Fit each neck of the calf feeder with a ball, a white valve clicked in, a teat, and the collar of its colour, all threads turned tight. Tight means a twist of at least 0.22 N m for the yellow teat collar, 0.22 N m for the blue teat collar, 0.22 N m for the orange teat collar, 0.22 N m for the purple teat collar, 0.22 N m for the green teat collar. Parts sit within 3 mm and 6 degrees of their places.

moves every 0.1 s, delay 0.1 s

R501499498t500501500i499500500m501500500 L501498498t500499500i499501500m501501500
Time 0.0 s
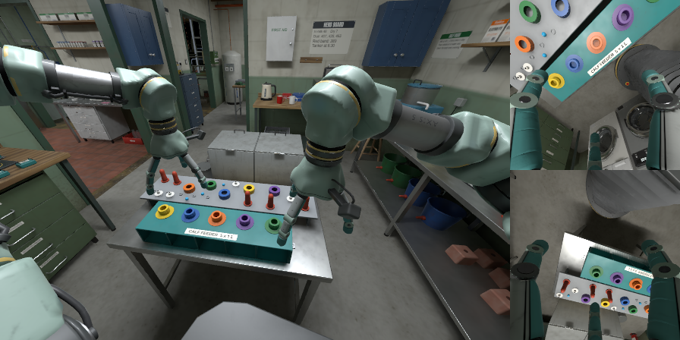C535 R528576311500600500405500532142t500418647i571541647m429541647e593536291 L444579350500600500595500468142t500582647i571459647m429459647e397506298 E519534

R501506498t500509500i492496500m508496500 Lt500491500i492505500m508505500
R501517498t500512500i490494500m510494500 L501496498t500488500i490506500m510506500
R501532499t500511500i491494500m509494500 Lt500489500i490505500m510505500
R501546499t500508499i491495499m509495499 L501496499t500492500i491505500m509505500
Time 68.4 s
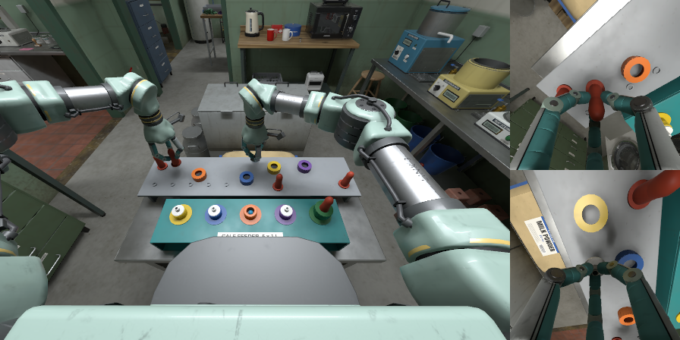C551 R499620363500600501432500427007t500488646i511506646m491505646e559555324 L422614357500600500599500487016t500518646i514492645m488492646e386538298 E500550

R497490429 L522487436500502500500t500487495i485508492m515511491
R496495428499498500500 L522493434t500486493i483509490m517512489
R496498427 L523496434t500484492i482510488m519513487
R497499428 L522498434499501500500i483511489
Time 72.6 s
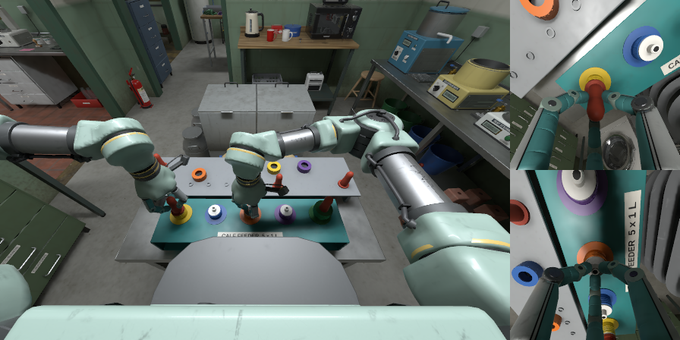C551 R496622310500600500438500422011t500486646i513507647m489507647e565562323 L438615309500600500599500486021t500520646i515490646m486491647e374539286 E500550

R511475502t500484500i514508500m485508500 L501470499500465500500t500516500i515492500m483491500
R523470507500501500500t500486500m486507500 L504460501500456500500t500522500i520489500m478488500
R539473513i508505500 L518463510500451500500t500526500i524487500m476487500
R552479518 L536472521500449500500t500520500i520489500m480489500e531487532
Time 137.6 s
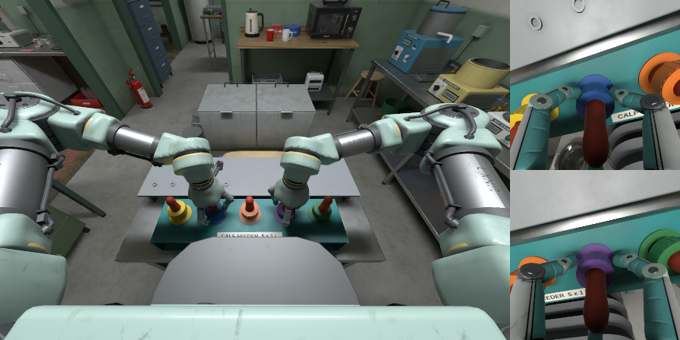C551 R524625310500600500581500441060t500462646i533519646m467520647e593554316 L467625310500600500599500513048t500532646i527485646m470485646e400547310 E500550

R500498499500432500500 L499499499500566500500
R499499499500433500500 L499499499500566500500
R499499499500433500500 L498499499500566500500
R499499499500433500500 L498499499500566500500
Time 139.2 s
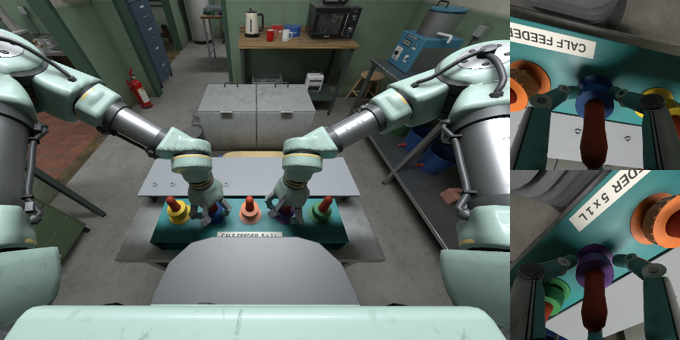C551 R524625310500600500462500593060t500462646i533519646m467520647e585531316 L467625310500600499426500433048t500532646i528484647m471484646e410526311 E500550

hold
R500499499500501500500t500504500i496498500m504497500 L499498500501498501500t500491497i488506496m510507497
R500499499500503500500 L499499500501497501500t500501500i500501500m501500500
R500499499500508500500t500504500i496498500m504497500 L500499500500494500500t500502500i501500500m499499500
R499499499500516500500t500504500i496498500m504497500 L500499500500490500500t500503500i502499500m498499500
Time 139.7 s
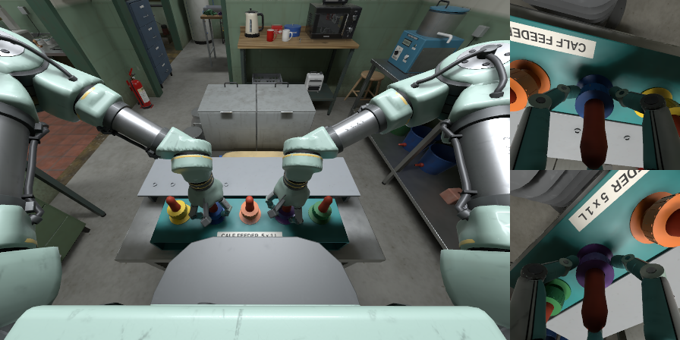C551 R524625310500600500464500593054t500465646i530517646m470518647e585531316 L467625310500600500427500432051t500533647i530484647m471483647e410525311 E500550

R499499499500530500500t500504500i496498500m499500500 L500499500500477500500t500503500i502498500m497499500
R500499499500547500500t500503500i496498499m505497499 L500499499500459500500t500504500i503497500m496498500
R500499499500560500500t500509497i488494496m514492495 L500499499500444500500m498499500
R500499499500568500500t500516495i480489492m522487491 L500499499500435500500i501498500m499499500
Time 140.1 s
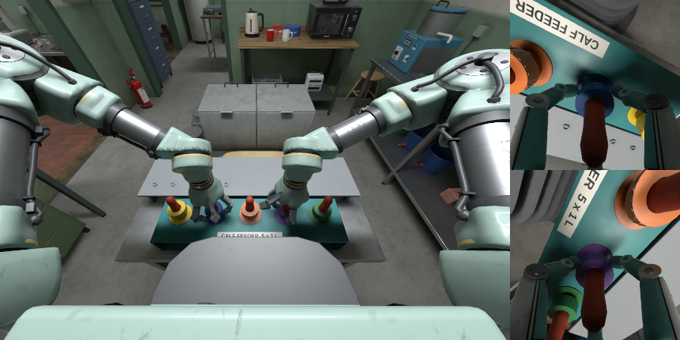C551 R524624310500600500493500600052t500467647i529516647m470518647e587534316 L467625310500600500444500417057t500537647i532482647m468482647e409527311 E500550

R500499499500570500500t500517494i478488491m523486490 L500499499500433500500e491517500
R500499499500571500500 L500499499500432500500
R500499498500571500500i479489491 L500499498500431500500
R500499498500571500500 L500499499500431500500
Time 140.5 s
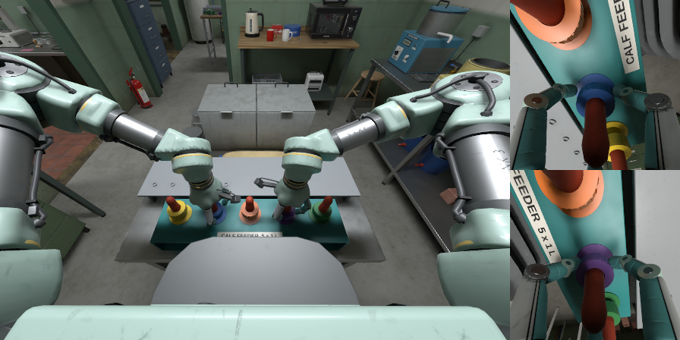C551 R525625310500600500574500568048t500468646i528515646m472517646e590541316 L467625310500600500527500404061t500539647i533481647m467481647e405533311 E500550

R500499498500571500500 L500499499500431500500
R499499499500571500500 L500499499500432501500
R499499498500571500500 L500499498500432501500
R499499499500571500500 L500499498500432501500
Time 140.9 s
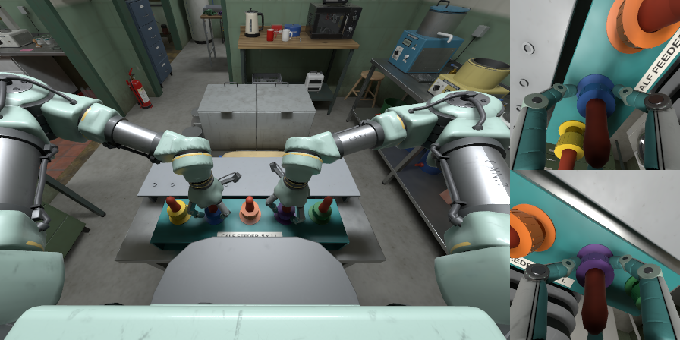C551 R525625310500600500600500491048t500468646i528515646m472517646e592548316 L467625310500600499588500453061t500539647i533481647m467481647e402540311 E500550

R500499498500571500500 L499499499501431500500
R499499499500571499500 L499499499501431500500
R499499499500571499500 L500499499501431500500e496519499
R499499499500571500500i478490490m521486490 L500499499500432500500
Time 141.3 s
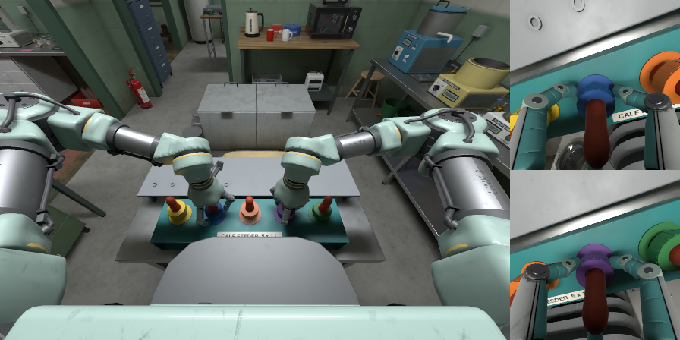C551 R525625310500600500561500420048t500468646i528515646m472517646e594556315 L467625310500600500595500531061t500539647i533481647m467481647e400547310 E500550

R500499499500571500500 L500499499500432500500
R499499499500571500500 L500499498500432500500
R499499499500571500500 L500499499500431500500
R499499499500571500500 L500499499500431500500
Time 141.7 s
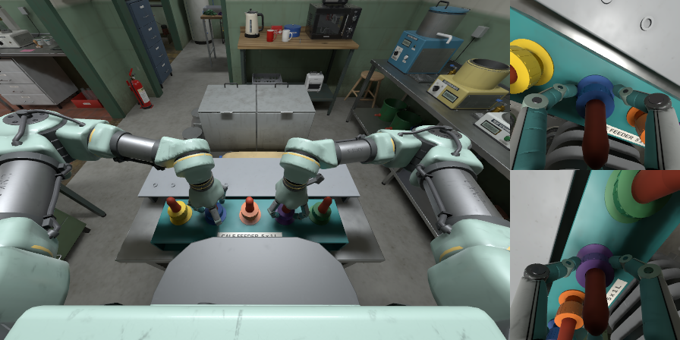C551 R525626310500600500482500402048t500468646i528515646m472517646e594565314 L467626310500600500544500590061t500539647i533481647m467481647e398555310 E500550

R499499499500571500500 L500499499500431500500
R499499499500571500500 L500499499500432500500
R499499499500568500500 L500499499500432500500
R499499499500562500500 L499499499500432500500e500520497
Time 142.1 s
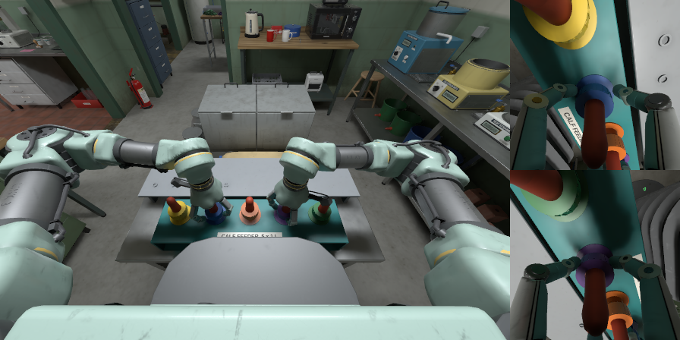C551 R525626310500600500421500438048t500468646i528515646m472516646e594574313 L467626310500600500476500597061t500539647i533481647m467481647e397563308 E500550

R499499499500548500500 L499499499500434500500
R499499499500528500500 L500499499500440500500
R500498499500512500500i478491491 L500498499500454500500
L500499499500473501500
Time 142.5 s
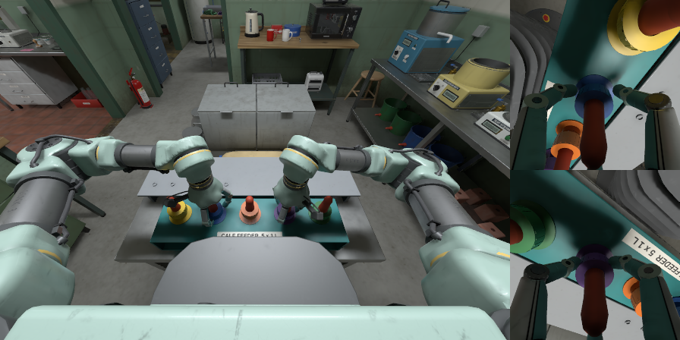C551 R524625310500600500400500496048t500468646i528515646m472516646e593580312 L467625310500600500411500546061t500539647i533481647m467481647e397568307 E500550

L500499499500488501500
hold
hold
hold
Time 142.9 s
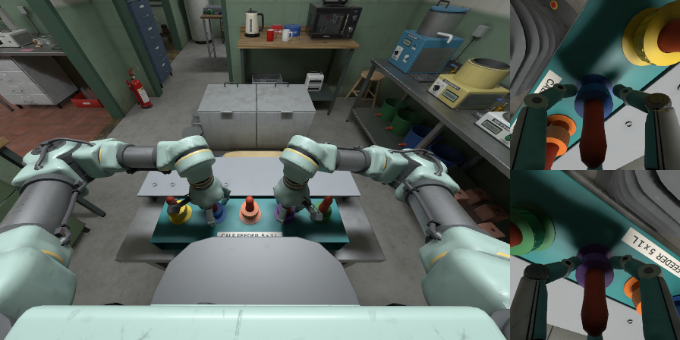C551 R525625310500600500400500497048t500468646i528515646m472516646e593580311 L467625310500600500405500531061t500539647i533481647m467481647e397571307 E500550

hold
hold
hold
L501499498
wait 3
R500498499500499500500t500512496i483493494m517491494 L500499499500502500500t500496500i496503500m504502500
R500498499500497500500t500504499i494498499m506497499 L500499499500505500500t500495500i495503500
R500498499500493500500t500499500i501500500m499500500 L500499499500512500500t500495500m505503500
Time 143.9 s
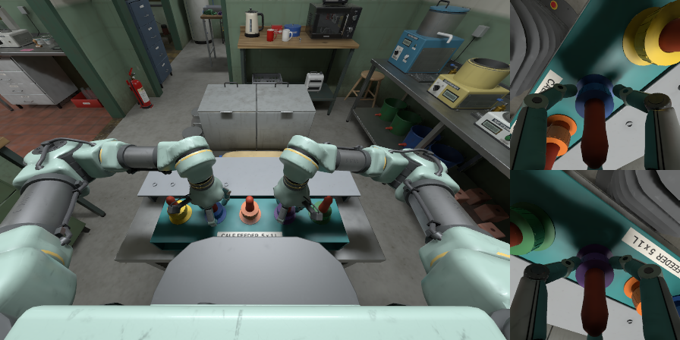C551 R525625310500600500400500497048t500468646i528515646m472516646e593580311 L467625310500600500405500531060t500538647i533481647m467481647e398571307 E500550

R500499499500486500500t500498500i502501500m498501500 L500498499500521500500t500495500i495503500m504503500
R500499499500469500500t500497500i503501500m498501500 L500498499500537500500t500499500i499501500m501500500
R500499499500451500500t500497500i503501500m498502500 L500499499500552499500t500494498i491506497m509504497
R500499499500439500500 L500499499500562499500t500487495i482511492m518509493
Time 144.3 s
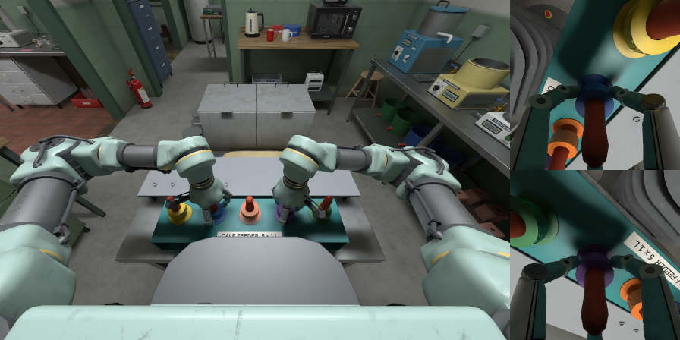C551 R525625310500600500402500480054t500465646i530517647m469517647e593578312 L467625310500600500414500552052t500533647i529483647m470483647e398568308 E500550

R501499499500434500500i502501500m498501500 L500499499500566500500t500482493i477514489m524513489
R500499499500432500500t500499500i501501500 L500498499500567500500t500483494
R500499499500431500500i501501500 L500498499500568500500
R500499499500431500500t500499500i501501500 L500498499500568500500m523512490
